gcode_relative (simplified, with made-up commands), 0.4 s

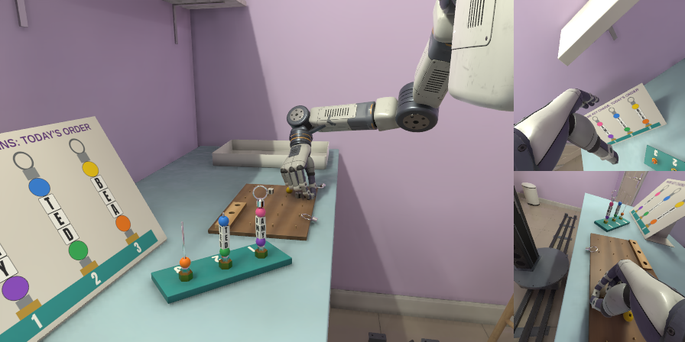R 359 -460 25, -32 13 -94, 37 93 0, 4, tips 16 32 124, 16 59 126, 6 43 74, -10 40 66, -21 39 60. L 624 -19 495, 0 0 -100, -100 0 0, 96, tips 15 12 123, 21 -106 124, 4 -106 125, -13 -107 122, -28 -104 102. Camera 281 565 364, 21 -94 -26, -98 -21 -2

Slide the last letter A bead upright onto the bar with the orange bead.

T1 G91 G1 X1.9 Y6.6 Z18.1 A0.0 B0.0 C-0.5 S0.0
T1 M100 (thumb) 1.3 6.2 -2.1
T1 M100 (index) 1.2 -5.5 -2.9
T1 M100 (middle) 0.1 0.0 -2.6
T1 M100 (ring) 0.0 0.0 -2.6
T1 M100 (little) 0.3 0.0 -2.6
